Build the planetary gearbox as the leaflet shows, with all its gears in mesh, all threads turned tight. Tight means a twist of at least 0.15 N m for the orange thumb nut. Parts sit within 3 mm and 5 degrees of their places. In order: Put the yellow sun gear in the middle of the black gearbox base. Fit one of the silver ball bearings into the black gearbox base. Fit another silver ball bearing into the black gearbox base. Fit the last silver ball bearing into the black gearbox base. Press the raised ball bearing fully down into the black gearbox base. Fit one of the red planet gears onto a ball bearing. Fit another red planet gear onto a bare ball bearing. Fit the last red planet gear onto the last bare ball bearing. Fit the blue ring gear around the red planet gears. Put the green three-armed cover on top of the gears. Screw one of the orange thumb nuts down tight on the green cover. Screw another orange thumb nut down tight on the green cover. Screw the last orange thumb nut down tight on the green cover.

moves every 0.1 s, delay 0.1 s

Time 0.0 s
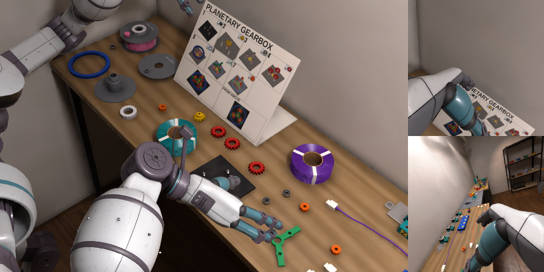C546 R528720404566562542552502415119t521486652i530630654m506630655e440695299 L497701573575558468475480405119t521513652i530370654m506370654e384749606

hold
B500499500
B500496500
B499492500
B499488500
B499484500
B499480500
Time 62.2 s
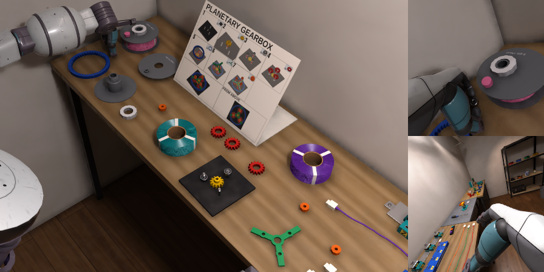C546 R555720328566562542553502415119t521486652i530630654m506630655e467696222 L416789635499600503528503404019t524469633i526415635m509445593e334727535

hold
L499502501
L499504501t500498500i500501500
Lt500495500i500505500
Lt500491500i501508500
Lt500494500i500504500
Lt500499500m500501499
Lt501498499i501502499m500501496
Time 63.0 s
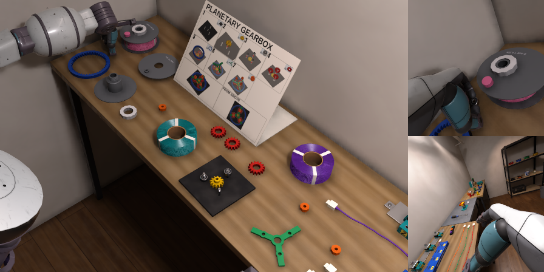C546 R555720328566562542553502415119t521486652i530630654m506630655e467696222 L416789636499600503528503404009t524463633i526421634m509445593e334727535

Lt501496498i501504498
Li501505499m500500496
L500501500t500496499m500500496
L500493500t500496500i500504500m500500496
L501483499500501500500t500495499i500504499m500500496
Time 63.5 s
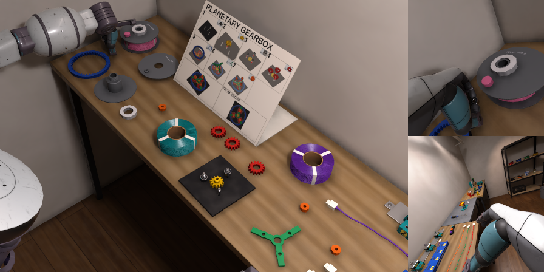C546 R555720328566562542553502415119t521486652i530630654m506630655e467696222 L416789636499600502528503404006t524461632i527423634m509446587e334727535

L503471495501504500500i501505499m500500496
L506465488501506500500t501494498i501506498m500500496
L512467476500507500500m500500496
L518474466500508500500
L522483459502508500500m500499497
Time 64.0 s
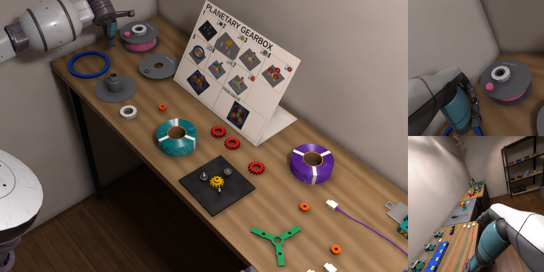C546 R555719328566562542553502415119t521486652i530630654m506630655e467696222 L419775629500600504520504402005t524460632i527424634m509446581e330726534

L524490456504508499500
L524496454506508498500
L523499453506508498500
L523500453507508497500
L523501453507508497500
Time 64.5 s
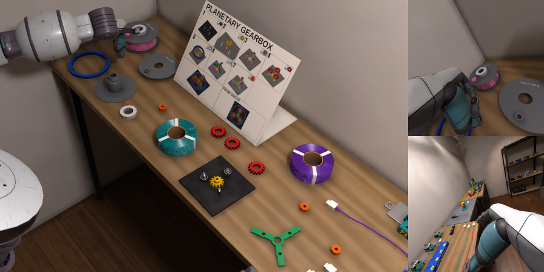C546 R555720328566562542553502415119t521486652i530630654m506630655e467696222 L432770606503599514506513401006t524460632i527424634m509445579e323725531

L524502453508508497500
L524502453508508497500e497503499
L524501454507508496500e499504500
L523501454507508496500
L523500454507508496500
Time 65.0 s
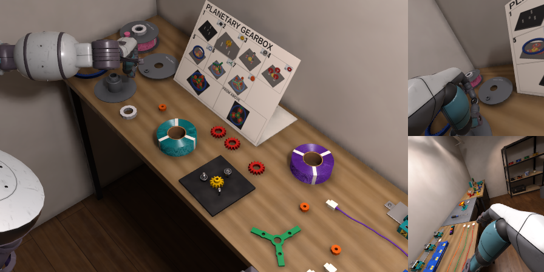C546 R555720328566562542553502415119t521486652i530630654m506630655e467697222 L445771583512595527493528404006t524460632i527424634m509445579e320726530

L523501454506508497500
L523501455504508498500
L524501455503508498500
L524502455502508499500
L524501456500508499500
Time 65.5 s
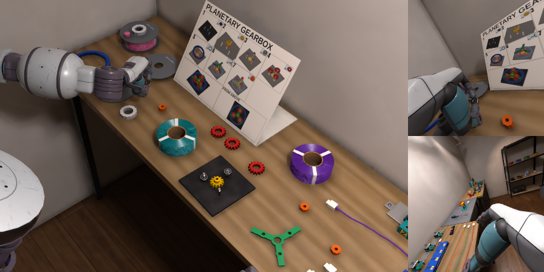C546 R555720328566562542553502415119t521486652i530630654m506630655e467696222 L458771559521592534481538410006t524460632i527424634m509445579e325727532

L524500455499508500500e524501508
L524500456499508500500e526500508
L524500456499508501500e529500508
L524501456498508502500e531501508
L525499456496508503500e535499507
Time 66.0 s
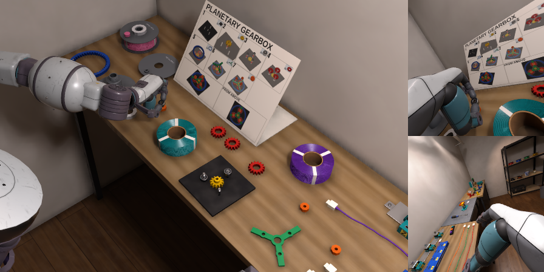C546 R555720328566562542553502415119t521486652i530630654m506630655e467695222 L470771536525592530468537413006t524460632i527424634m509445579e337728536

L525499456495508504500
L525499457494508505500
L525500457494508506500
L525499456494508507500e545497503
L525500456494508507500e546495501
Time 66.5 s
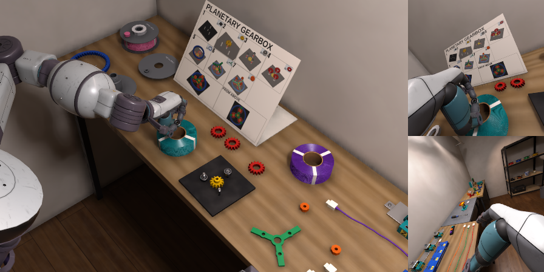C546 R555720328566562542552502415119t521486652i530630654m506630655e467695222 L483771512521596519454526415006t524460632i527424634m509445579e357728539

L526499456494508507500e547494499
L526499456494508508500
L525500456495508508500
L525500456495508507500
L526499456496508506500e548496491
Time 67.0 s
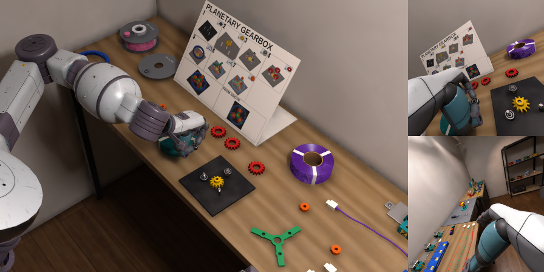C546 R555720328566562542552502415119t521486652i530630654m506630655e467695222 L496771489509599507439511421006t524460632i527424634m509445579e383726538

L526500456497508506500e548493489
L525502456498508504500
L523504457499508502500
L519511464499508501500
L515516473499508500500e522505491
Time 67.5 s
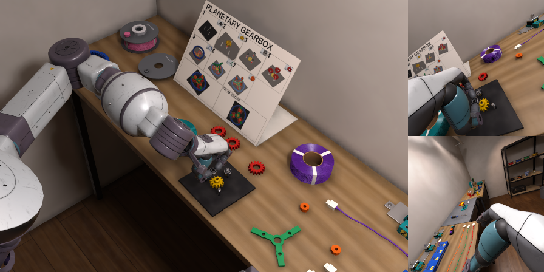C546 R555720328566562542552502415119t521486652i530630654m506630655e467695222 L509772466502600503428503431006t524460632i527424634m509445579e408725532

L509517485500507500500
L503513494500506499500
L500508498
L499504500
hold
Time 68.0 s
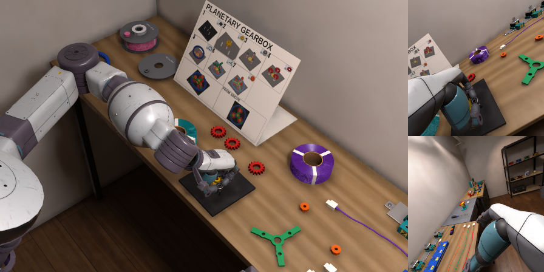C546 R555720328566562542553502415119t521486652i530630654m506630655e467696222 L512779460502600502422503438006t524460632i527424634m509445579e414728530

hold
hold
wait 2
L501500501
L502500501500500501500
L501501500
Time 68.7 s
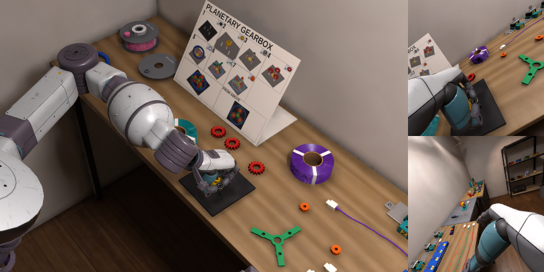C546 R555720328566562542553502415119t521486652i530630654m506630655e467696222 L512779461502600502422503438006t524460632i527424634m509445579e413728530

L500502500
L500503500
L500502500
L500502500
L500502500
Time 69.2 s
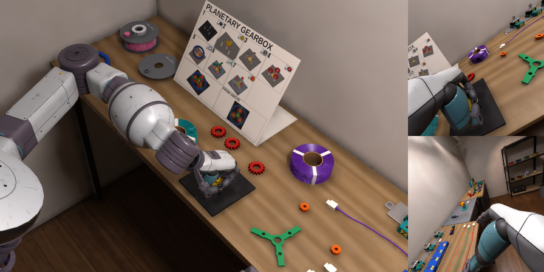C546 R555720328566562542553502415119t521486652i530630654m506630655e467696222 L513780461502600502422502438006t524460632i527424634m509445579e414728530

L500503500
L500503500
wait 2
Lt501497500i501503499
L501500500t500500501i500501500
L501496500t500501500i500499500
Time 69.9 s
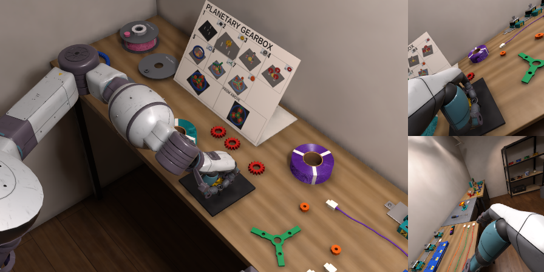C546 R555720328566562542553502415119t521486652i530630654m506630655e467696222 L513781460502600502422502438006t524460632i527424634m509445579e414729530

L501494500
L500492500t500501499i500499499
L500492500i500498500
Lm500501504
Lt500502501i499498501m500500507
